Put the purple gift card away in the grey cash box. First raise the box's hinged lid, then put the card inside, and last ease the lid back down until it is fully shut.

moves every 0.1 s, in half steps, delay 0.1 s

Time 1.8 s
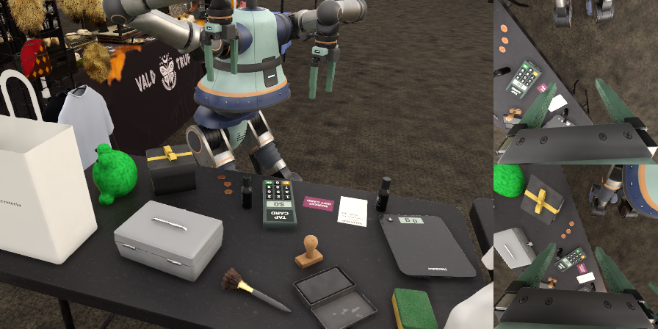C531 R482582512503600500570498571080e411538524 L556602532501600500568499573080e588549595

R527504502509512486500e498502500
R535504502512518481500e496506499
R543500500513522476500e496508499
R549498500516526473500e495512497
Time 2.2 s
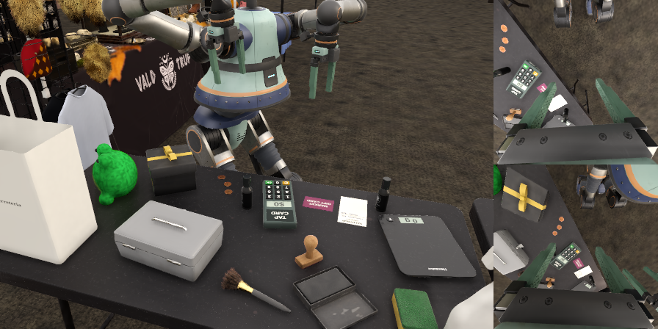C531 R489583512517598507577482561080e411539523 L556602532501600500568499573080e588549595

R557496498520530471500e495512497
R564490493523534466500e495514497
R567484486526538463500e493516498
R571476479531544459500e493520496
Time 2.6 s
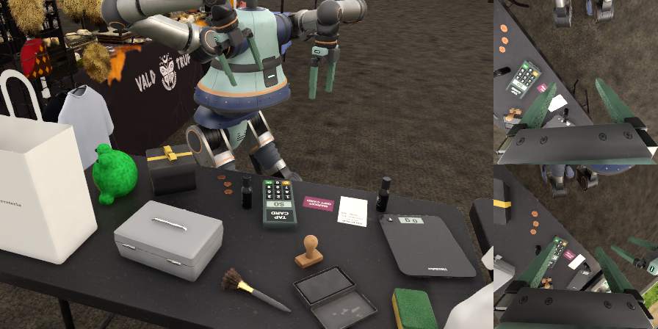C531 R503580510544589515581454535080e410542523 L556602532501600500568499573080e588549595

R573470468535548459500e495518495
R570464456537552458500e495518495
R564458443541556457500e495520495
R557452429545558456500e495520495
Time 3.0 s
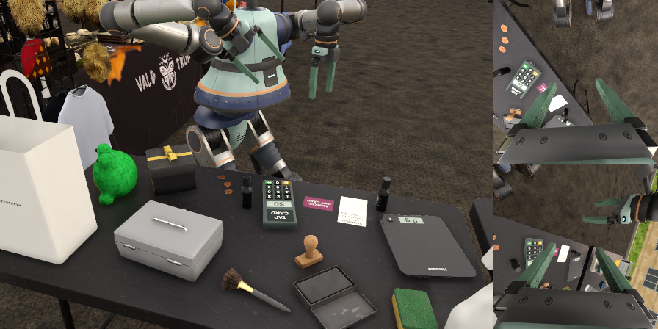C531 R517573501575565514566426487080e408546522 L556602532501600500568499573080e588549595

R548450410550562453500e495522495
R536454393552564452500
R518460378554566452500
R500468364556568451500
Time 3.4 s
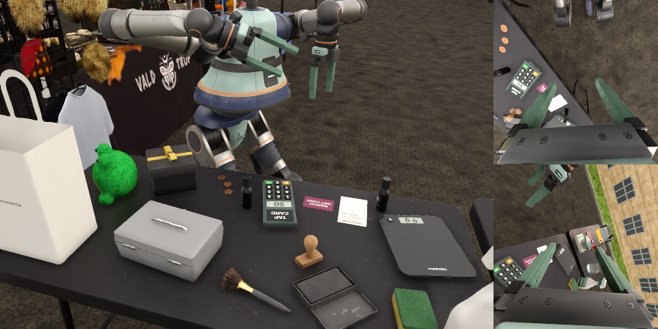C531 R525563478594532492520426436080e408550520 L556602532501600500568499573080e588549595

R479478353558570451500
R457494350558570449500
R441508352557570447500
R437516367561568444500
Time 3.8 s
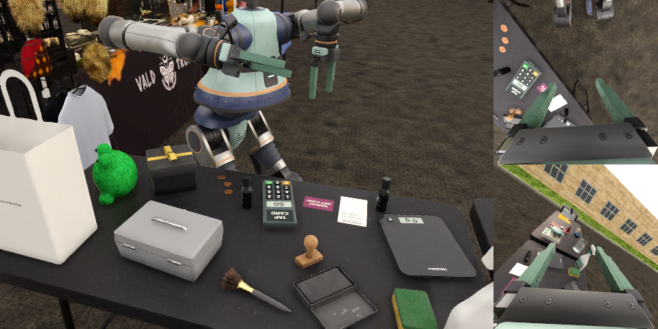C531 R516561446587508451457465417080e407556518 L556602532501600500568499573080e589549595

R446520398563560437500e504532485
R462528429566552431500
R471540447566548431500
R471560458566548435500
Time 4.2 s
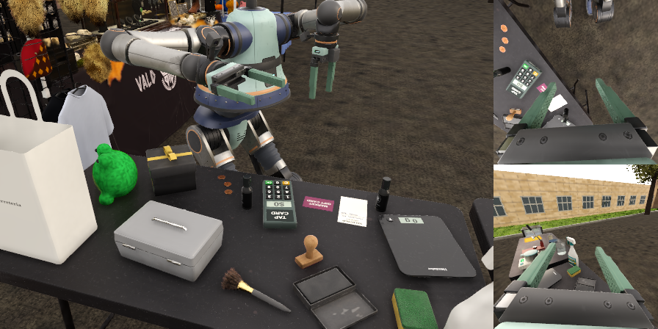C531 R506568428562501422426533442080e409563514 L556602532501600500568499573080e588549595

R473574472564548441500
R473582484561548446500
R472586494558548451500
R469580499551550455500
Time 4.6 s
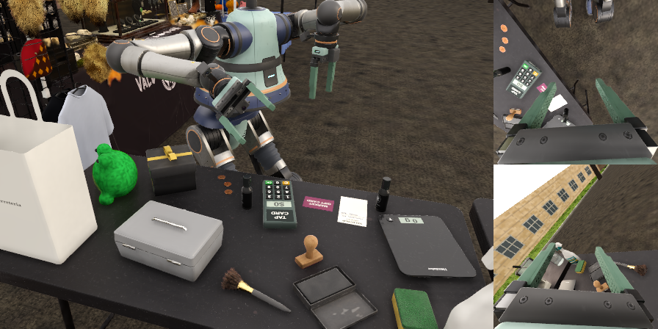C531 R500586424535520408439579494080e414569509 L556602532501600500568499573080e588549595

R463566501542552461500
R462554503536552462500e527522477
R463544509531552466500e528510479 Le498498500
R464538515526550471500
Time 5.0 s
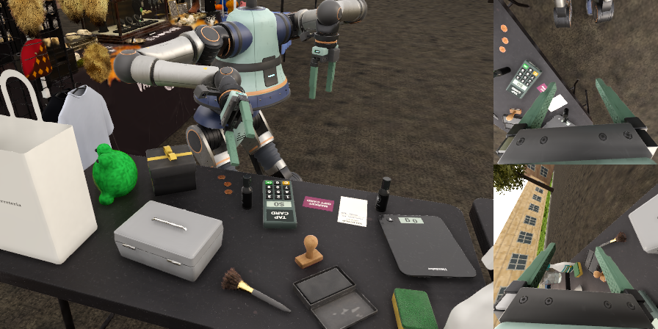C531 R493597425512537408466589531080e419573505 L556602532501600500568499573080e589549595

R464532521524552472500
R469528526519548477500
R472524527515542484500e526500481
R477516526511536487500e523496486
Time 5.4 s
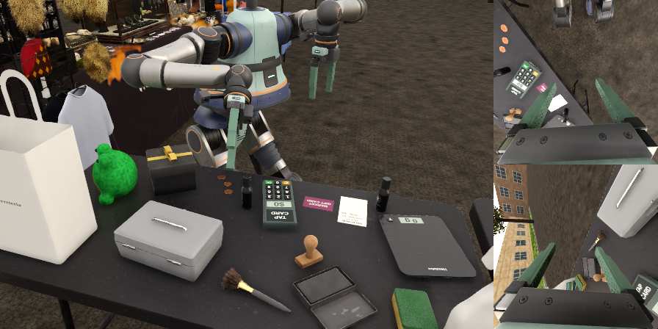C531 R485605431485552416501585552080e426575500 L556602532501600500568499573080e588549595

R481508523510532489500e519496487
R481508523508528492500
R484506520505524495500
R490504517503518497500
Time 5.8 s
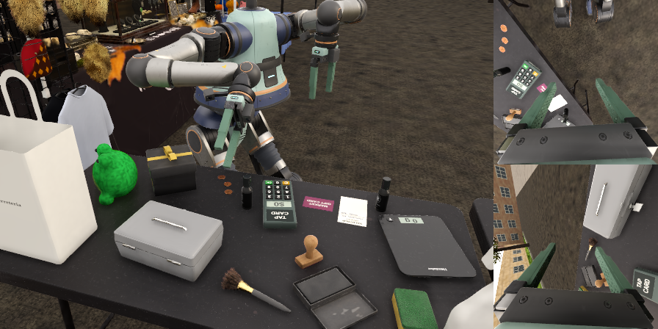C531 R481607437472558423519582554080e429574498 L556602532501600500568499573080e588549595

R493502512501514498500
R494500510501510498500
hold
hold
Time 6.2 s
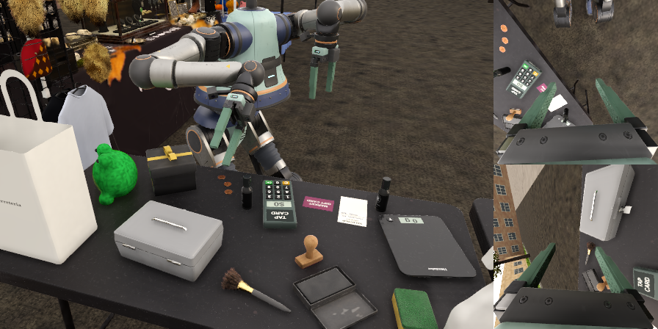C531 R480607439467559426524581554080e431575497 L556602532501600500568499573080e588549595

R500518500500500500460
R500534500500500500460
R500534500500500500460
R500526500500500500460
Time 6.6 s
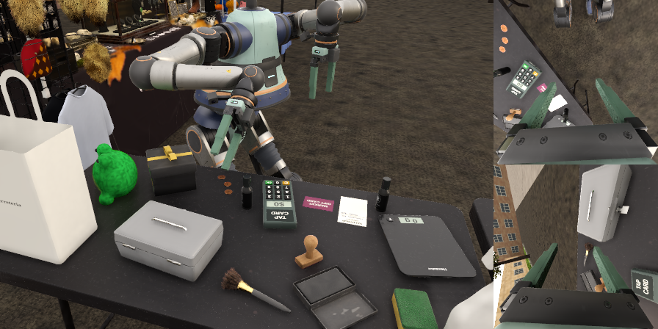C531 R480612439467559426524581554062e431576497 L556602532501600500568499573080e588549595

R500516500500500500460
R500508500500500500460
R500502500500500500460
R500500500500500500465
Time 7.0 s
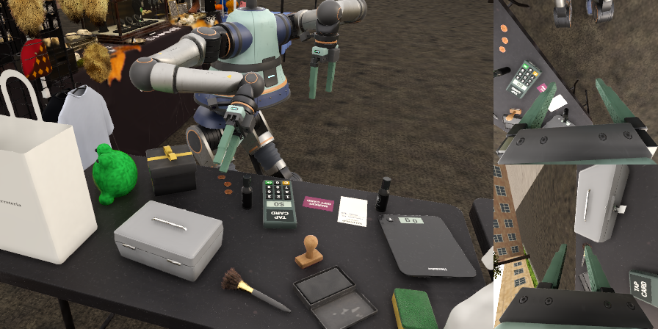C531 R480615439467559426524581553026e431576497 L556602532501600500568499573080e588549595

hold
hold
hold
R493510504
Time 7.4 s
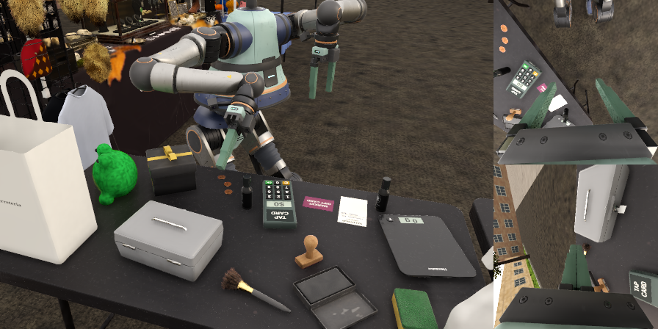C531 R480615439467559426524581553000e431576497 L556602532501600500568499573080e588549595

R485522508
R472542513
R462556520
R452564522502500500500
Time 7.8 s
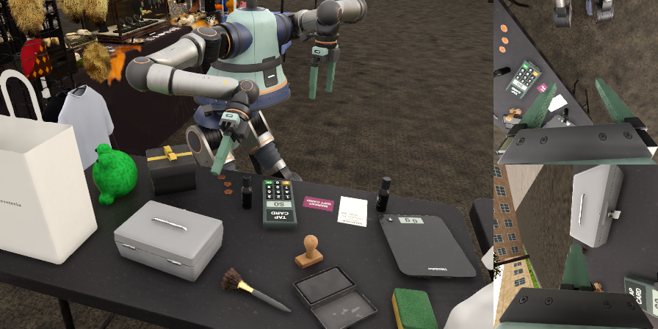C531 R475623441467558426524581553000e426577500 L556602532501600500568499573080e588549595

R450570524
R452570524
R458562522
R469544516
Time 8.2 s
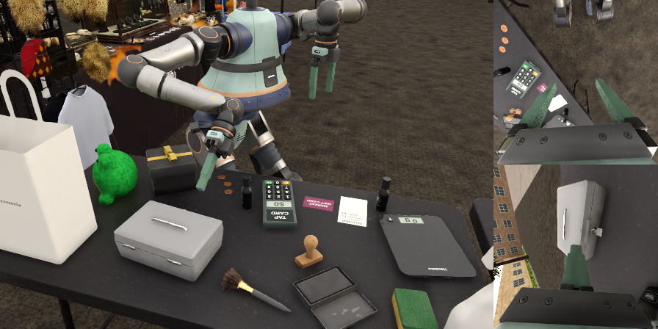C531 R464637446467558426524581553000e420576504 L556602532501600500568499573080e588549595

R482526509
R491512504
R495506503
hold
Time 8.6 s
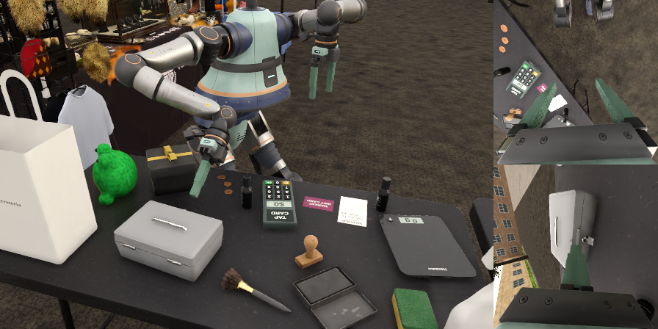C531 R461640448467558426524581553000e419576505 L556602532501600500568499573080e588549595

R500502500
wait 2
R499510494
R496522491
R494536485
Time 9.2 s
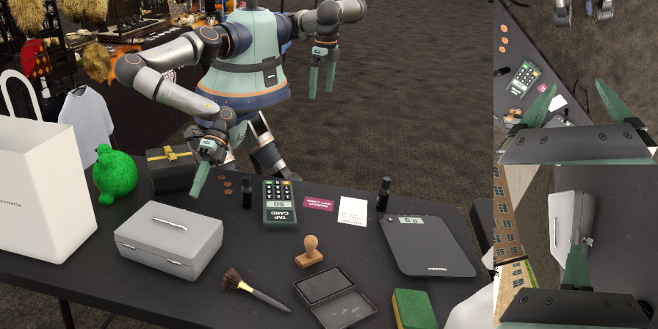C531 R461642447467558426524581553000e419576505 L556602532501600500568499573080e588549595

R494544483
R494540485
R497532488
R498522492
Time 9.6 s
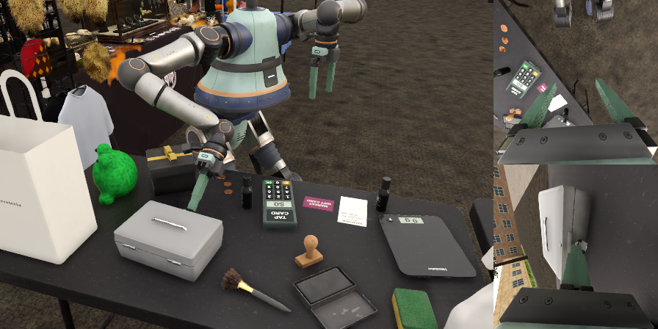C531 R460651444466558426524581553000e422579503 L556602532501600500568499573080e588549595

R497512495
R500506498
hold
hold
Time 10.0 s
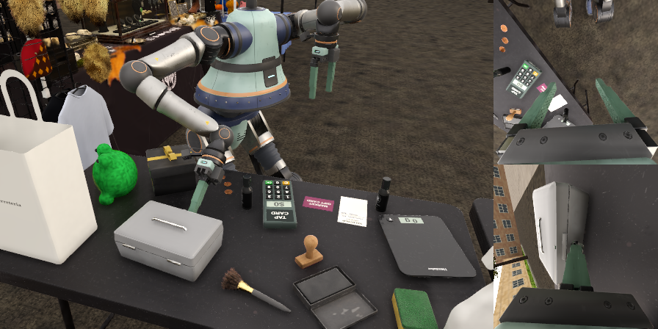C531 R459653443466558426523581553000e422580503 L556602532501600500568499573080e588549595

R501504498501500498500
R501506494
R501508494
hold
hold
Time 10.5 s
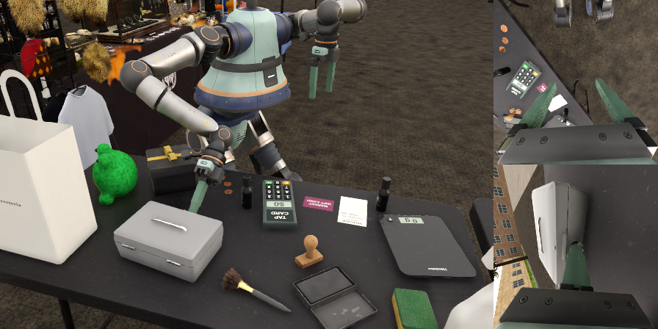C531 R459653442467558426524581553000e422580503 L556602532501600500568499573080e588549595

R500500498
R497496497
R494494491
R493496487
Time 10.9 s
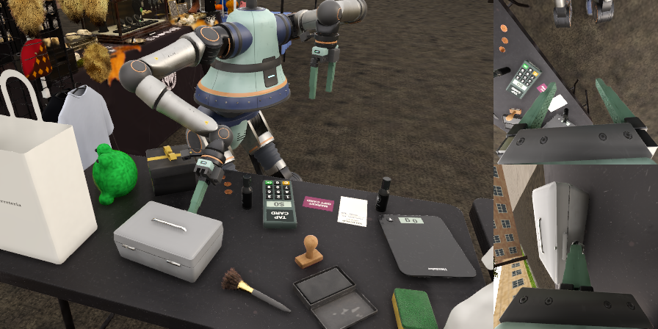C531 R459652441467559426524581554000e422579503 L556602532501600500568499573080e588549595

R496498491
R499500496500500500517
R500500498
hold
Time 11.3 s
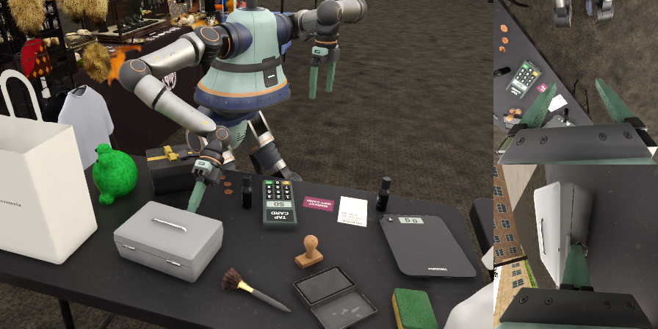C531 R458653440467559426524581554002e421579503 L556602532501600500568499573080e588549595

hold
hold
hold
hold
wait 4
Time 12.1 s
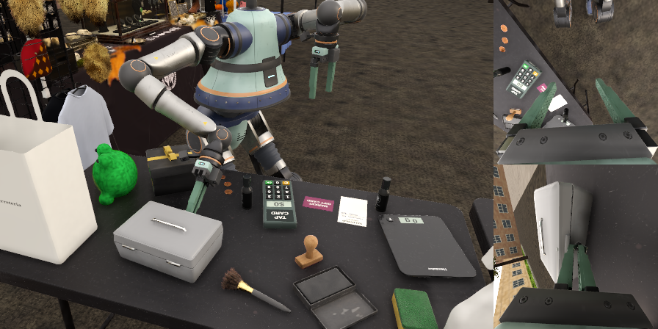C531 R458652440467559426524581553008e422579503 L556602532501600500568499573080e588549595

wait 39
R500498500500500500500
R500498500498500500500
R500496500496500501500
R500492500495500503500
R500488502495500503512
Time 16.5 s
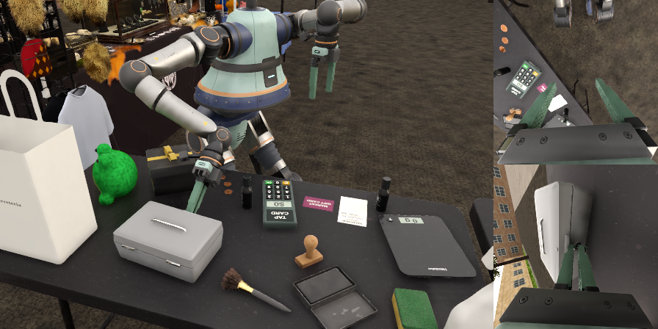C531 R458652440466557425523582552008e422579503 L556602532501600501568499573080e588549595

R500488502494500501500
R500492502496500501518
R500502502499500502500
hold
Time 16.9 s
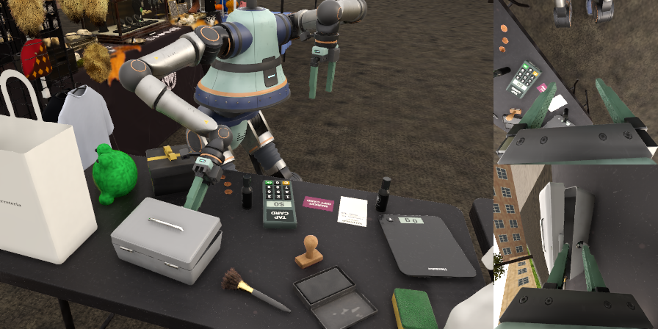C531 R458650440466554423522584549026e422579503 L556602532501600500568499573080e588549595

hold
R499504502500506490508
R497502503500512482500
R495504503501514477500
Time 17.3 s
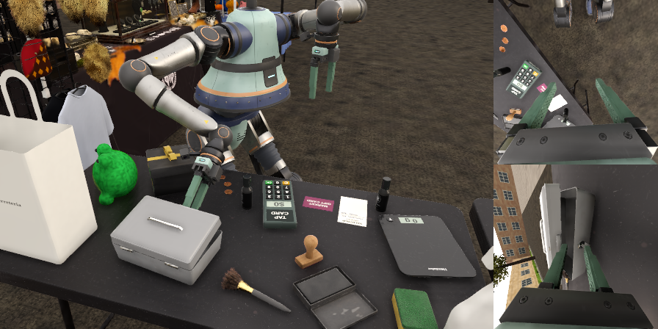C531 R458649440466555424530583546033e421579503 L556602532501600500568499573080e588549595

R495502503501514477503
R497504503501514479500
R497506503502512481500
R497504503502512481500
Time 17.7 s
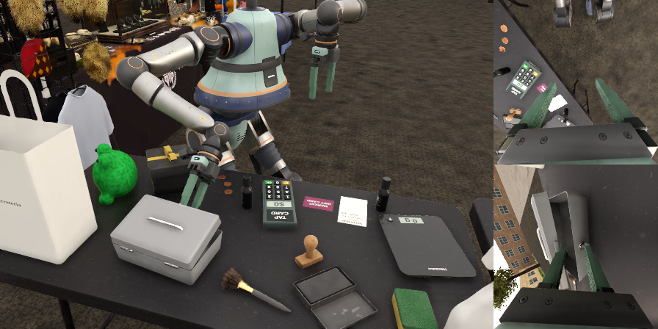C531 R457650440467560427546578543036e419577504 L556602532501600500568499573080e588549595

R494500499500512482506
R496498501504512481500
R494498499505512480505
R491498498508510484500
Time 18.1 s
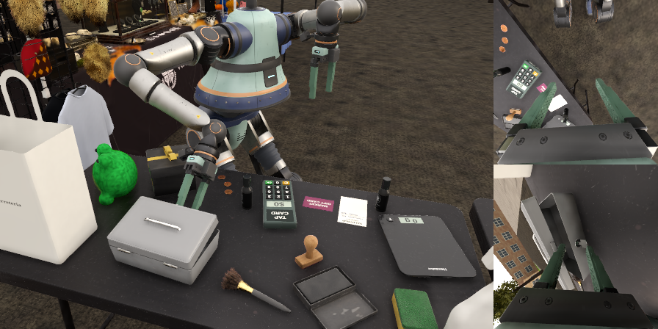C531 R456650440470566431561569539046e417575506 L556602532501600500568499573080e588549595

R493496496509506487500
R498478490502512483500
R501462485494522477496
R500454482492526475500
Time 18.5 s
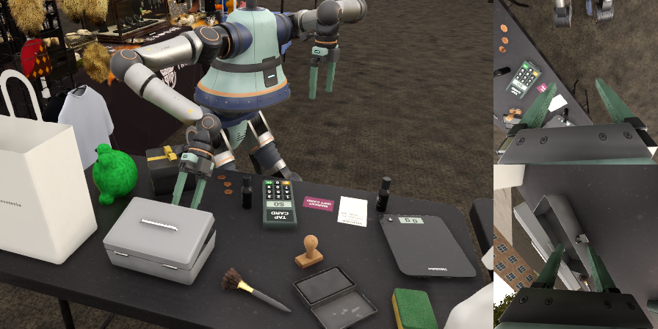C531 R455645439473571435573559533044e415573508 L556602532501600500568499573080e588549595

R497454478490526476497
R494456477490526476497
R492458475490524478497
R489460472490526478497
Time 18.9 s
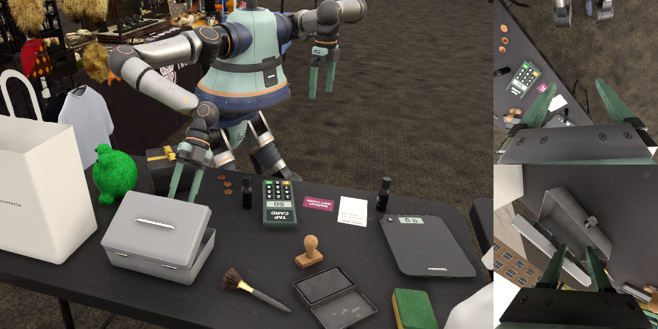C531 R454636434473571435588546514037e414571509 L556602532501600500568499573080e588549595

R489462472490526476497
R489466472490526476500
R489468472490526476500
R491472471490526476500
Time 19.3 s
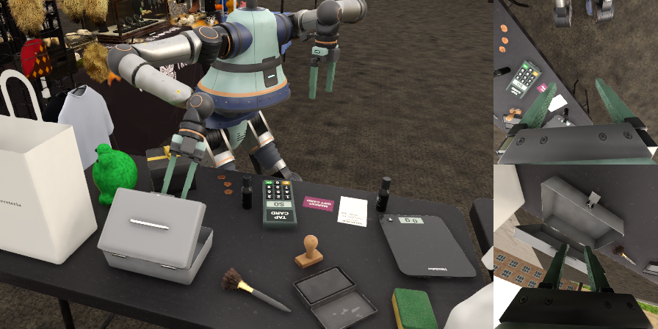C531 R451628428473571435595529493034e413570509 L556602532501600500568499573080e588549595

R491474471490526476500
R491478471490526476500
R489480472490526476500
R490484474490526476500
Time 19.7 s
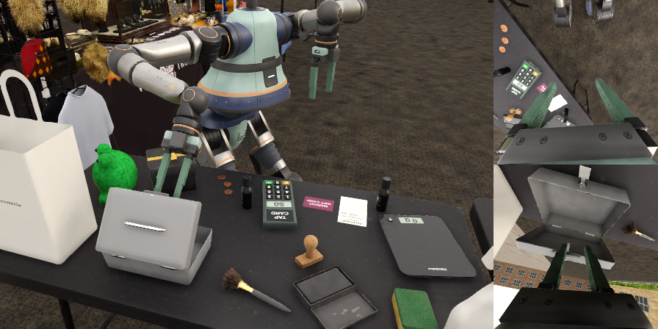C531 R449623422474571435595509472034e414571509 L556602532501600500568499573080e588549595

R490486476490522478497
R490486476493514487500
R490486474497506495497
R490490474
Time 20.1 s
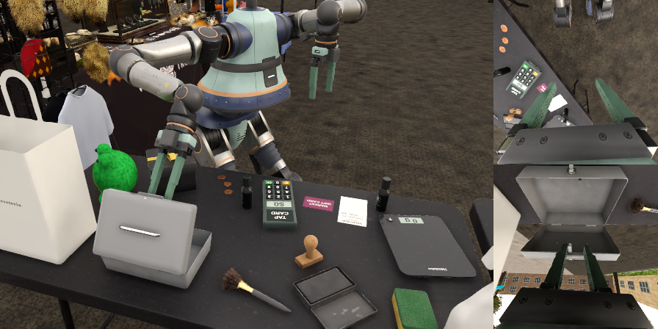C531 R447620417474571434592498461028e415571508 L556602532501600500568499573080e588549595

R490492476500498500497
R491492482
R494494485500500502497
R495496489
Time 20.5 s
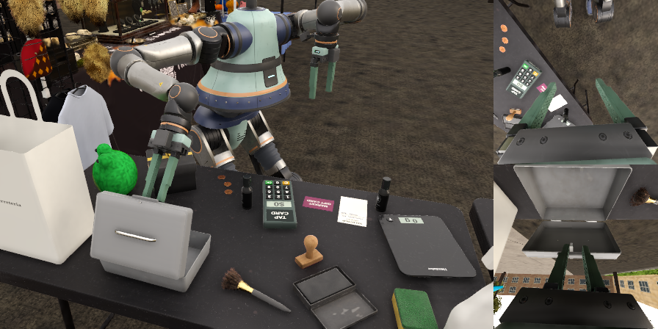C531 R445618412474571434592498461022e416572507 L556602532501600500568499573080e588549595

R499500494500500500497
hold
R500502500500500500497
hold
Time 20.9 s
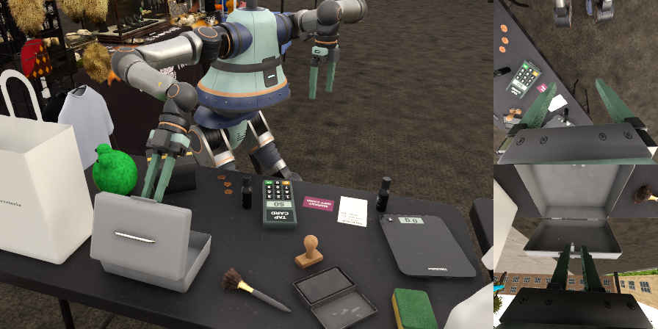C531 R445618412474571434592498461017e417572506 L556602532501600500568499573080e588549595

R501502498500500500497
hold
R500502500500500500497
R500502500
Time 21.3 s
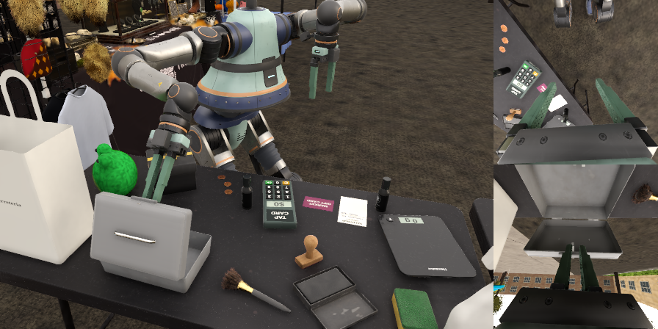C531 R445618412474571434592498461011e417572506 L556602532501600500568499573080e588549595

R500502500500500500497
hold
R500500498500498500497
R499500496
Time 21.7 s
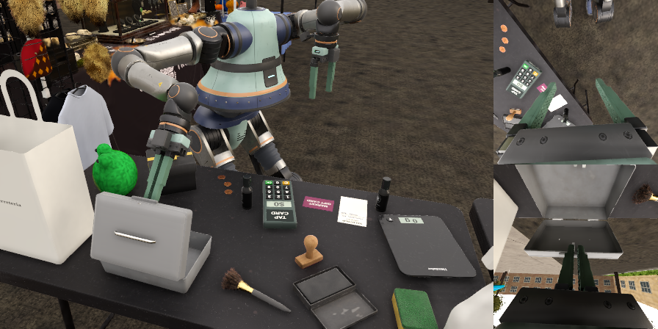C531 R445618412474571434592498461002e417572506 L556602532501600500568499573080e588549595

R498496490501500498500
R494494485505500497500
R490492478509500496500
R487492470509500496500
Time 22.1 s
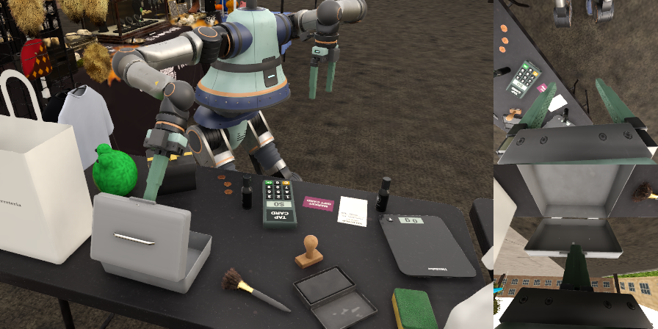C531 R444617410476573436592497462000e417572506 L556602532501600500568499573080e588549595

R483494465510500498500
R483498463512500497500
R483504465512502497500
R482508467512502497500
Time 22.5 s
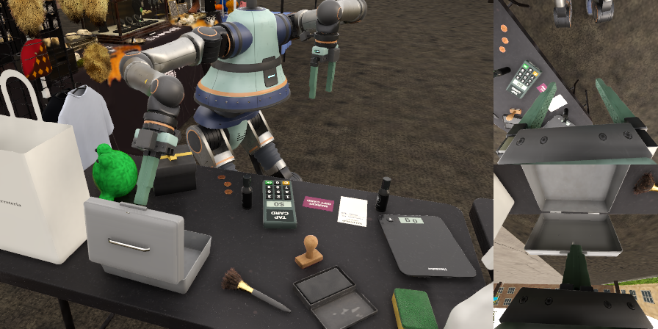C531 R441615403479579442592497461000e423574502 L556602533501600500568499573080e588549595

R483512471510500498500
R481516474508500498500
R483518479
R484520485504502501522
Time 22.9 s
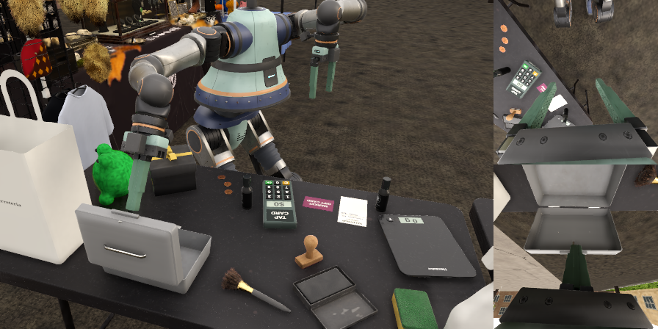C531 R439614397482582446592496462000e433575497 L556602533501600500568499573080e588549595

hold
R489522497503502503500
hold
hold
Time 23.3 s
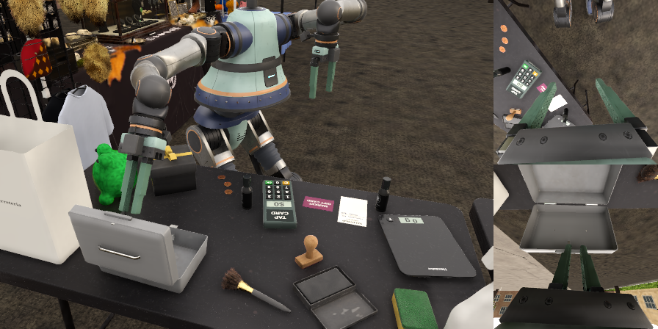C531 R439614395481582446592496462021e434575496 L556602533501600500568499573080e588549595

hold
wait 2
R494516501
R496508501
R495506495
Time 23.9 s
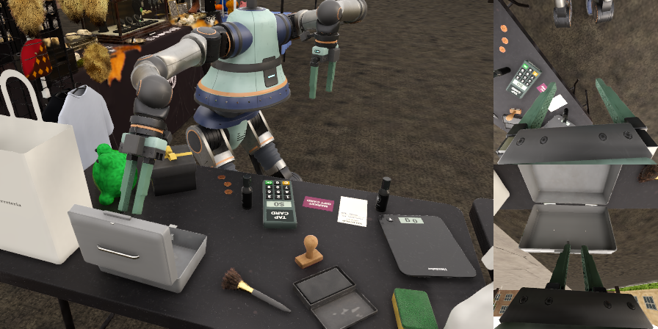C531 R439614396480582446592497462021e434575496 L556602533501600500568499573080e588549595

R494504491
R492502485
R493502479
R495498479
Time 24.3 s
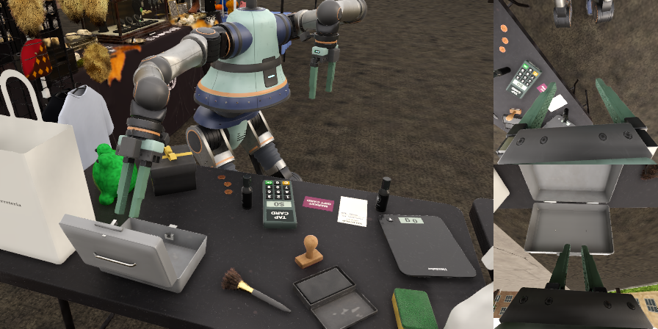C531 R438615393480583448592497461022e440574494 L556602532501600500568499573080e588549595

R495496481
R493496481
R494496483
R497494486
